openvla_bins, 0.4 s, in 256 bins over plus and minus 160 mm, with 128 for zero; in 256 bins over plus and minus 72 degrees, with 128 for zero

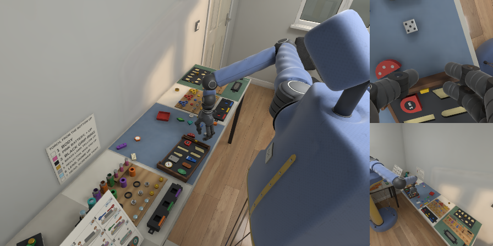R 113 72 1511, -8 77 63, 63 53 -57, 35, tips 0 -30 177, 15 28 178, -15 28 178. Base. Camera 1901, 7 -77 -63

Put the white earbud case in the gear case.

144 108 158 123 177 169 59 128 128 128 128 128 128 128 128 128 128 128 128
